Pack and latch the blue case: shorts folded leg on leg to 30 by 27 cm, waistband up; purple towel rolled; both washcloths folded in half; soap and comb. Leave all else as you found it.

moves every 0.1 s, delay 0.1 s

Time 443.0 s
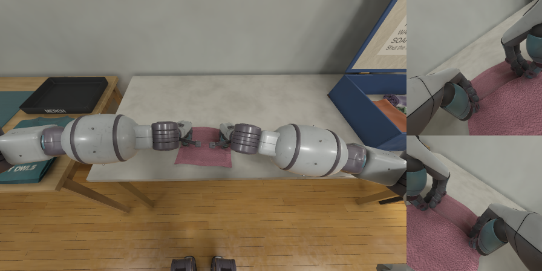C554 R524648345497600502497498600000t523549652i531570654m506567653e638591282 L481649346504600502489502401000t523449651i530428654m506429652e364578295 E500554

L500499500
Le500496502
Lt501483494m500503499
hold
Lm500504499
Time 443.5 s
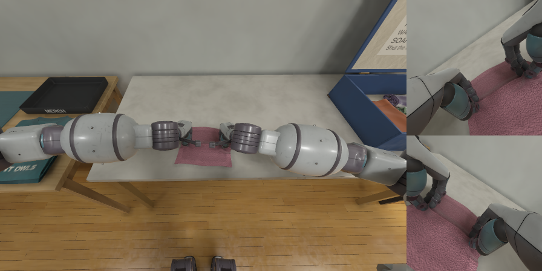C554 R524647345497600502497498600000t523549652i531570654m507567653e638591283 L481649346504600502489502401000t523449651i530428654m506429653e364577295 E500554

Lt501483493
R500496501 L500496499i500516494
R500492501499499500500 L500492499
R500485502 L500485499499499500500
R500481501499498500500e503488506 L500480499499498500500m501504498
R500475502499498500500 L500475500499498500500
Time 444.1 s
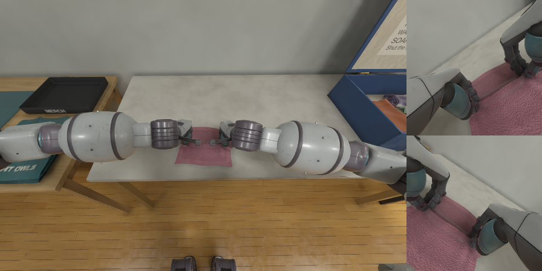C554 R524643345497600501496498600000t523549652i531570654m507567653e638588284 L481645346504600501490501401000t523449652i531428654m506430653e363575296 E500554

R500473503499498500500 L500473500498498500500
R500471503 L500471500e500485506
R500471502499499500500 L500471500e499483506
R500471501 L500471501e499484505
R499471502 L499471501e499486504
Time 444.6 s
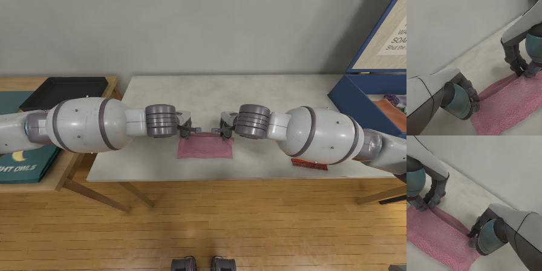C554 R524631346496600500494500600000t523549652i531570654m507567653e639583286 L481632346504600500492500400000t524449652i531428654m506431653e363569298 E500554

R499471502 L499471502e499486504
R498471502 L499471503e499485504
R499471503 L499471503e500485504
R499472503 L499472503e500485504
R499472504 L499472503e500486503
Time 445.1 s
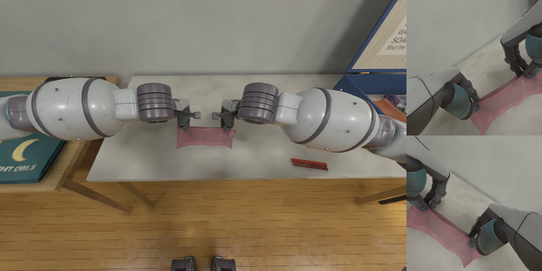C554 R524616347496600500493500600000t523549652i531570654m507567653e639577291 L480617347504600500492500400000t524449652i531428654m506431653e362562299 E500554

R499471505 L499471505e501485504
R499472506 L499472505e501485504
R499473507 L499473507e501485504
R499472509 L499472508
R500472509 L499472509
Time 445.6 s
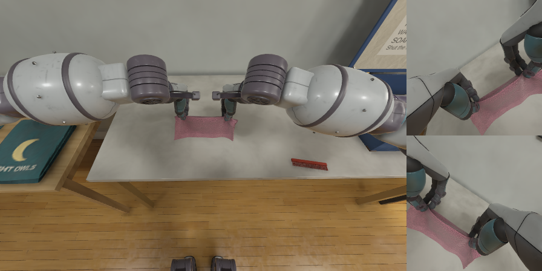C554 R523602349497600500493500600000t523549652i531570654m507567653e637571295 L480603349504600500492500400000t524449652i531428654m506431653e362555301 E500554

R499472509 L499472509
R499472510e496485510 L499472509
R499474510e496485509 L500475510t500482493
R500477510e496487508 L500477510
R499482508 L500482508
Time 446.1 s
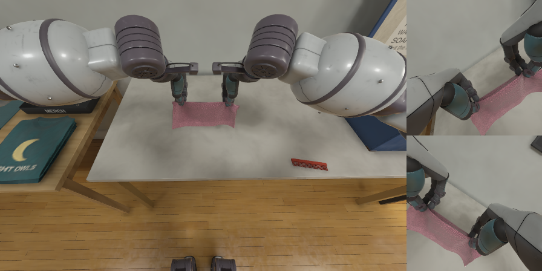C554 R523588354497600500493500600000t523549652i531570654m507567653e635564300 L480590354504600499492500400000t524449652i531428654m506431653e363548303 E500554

R499487506 L499486505
R499491504 L499492503
hold
L500500500
hold
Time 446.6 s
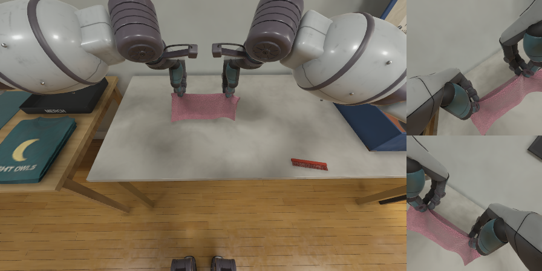C554 R523582356497600500493500600000t523549652i531570654m507567653e634561303 L479584357504600499492500400000t524449652i531428654m506431653e364545304 E500554

hold
hold
hold
hold
hold
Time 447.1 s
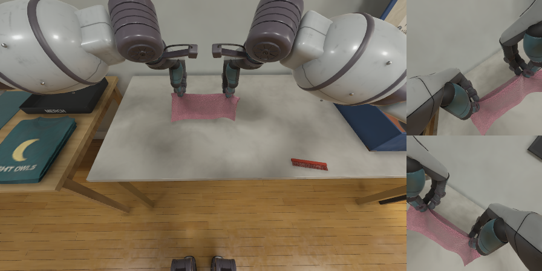C554 R523582356497600500493500600000t523549652i531570654m507567653e634561302 L479584357504600499492500400000t524449652i531428654m506431653e364545304 E500554

hold
hold
hold
hold
hold
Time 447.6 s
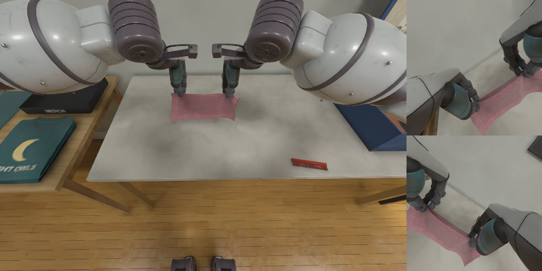C554 R523582356497600500493500600000t523549652i531570654m507567653e634561302 L479584357504600499492500400000t524449652i531428654m506431653e364545304 E500554

hold
hold
hold
hold
B500499500
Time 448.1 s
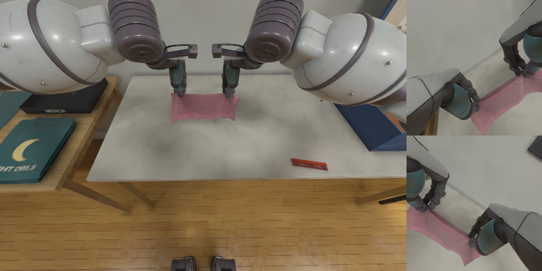C554 R523582356497600500493500600000t523549652i531570654m507567653e634561302 L479584357504600499492500400000t524449652i531428654m506431653e364545304 E500554

B500498500
B500497500
R501500500 B500495500
B500494500
B500493500
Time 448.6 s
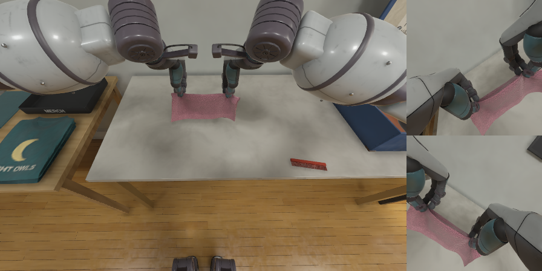C554 R523582356497600500493500600000t523549652i531570654m507567653e634561302 L479584357504600499492500400000t524449652i531428654m506431653e364545304 E500554

B500492500
B500490500
B500488500
B500487500
B501486500
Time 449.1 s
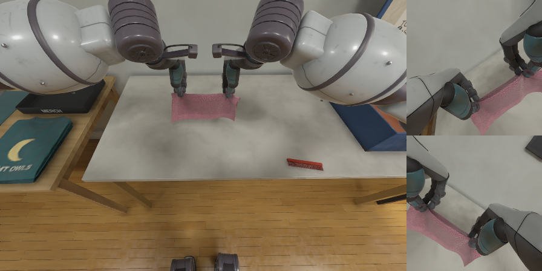C554 R523582356497600500493500600000t523549652i531570654m507567653e634561302 L479584357504600499492500400000t524449652i531428654m506431653e364546304 E500554

B501485500
B500484500
B500482500
B500481500
B500480500
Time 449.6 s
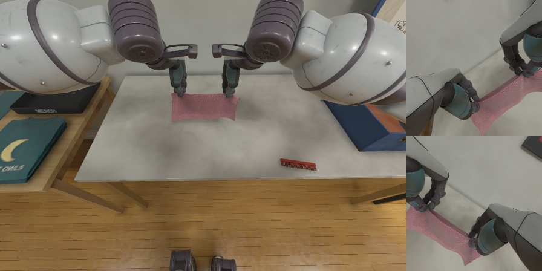C554 R523582356497600500493500600000t523549652i531570654m507567653e634561302 L479584356504600499492500400000t524449652i531428654m506431653e364545304 E500554

B500479500
B501477500
B501476500
B500475500
B500474500
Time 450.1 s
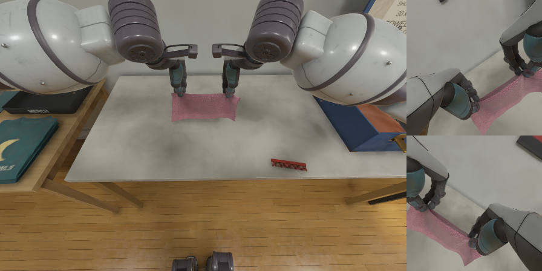C554 R523582356497600500493500600000t523549652i531570654m507567653e634561302 L479584357504600500492500400000t524449652i531428654m506431653e364545304 E500554

B500473500
B501472499
B501471499
B501470500
B500469500
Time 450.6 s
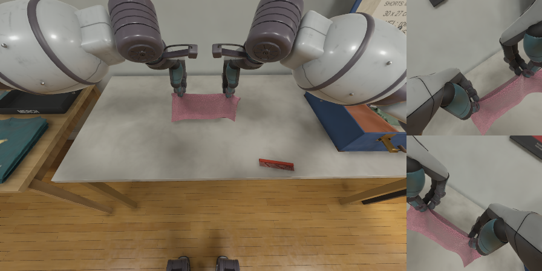C554 R523582356497600500493500600000t523549652i531570654m507567653e634561303 L479584357504600500492500400000t524449652i531428654m506431653e364546304 E500554

B500468500
B500467500
B501466500
B501465500
B501464500
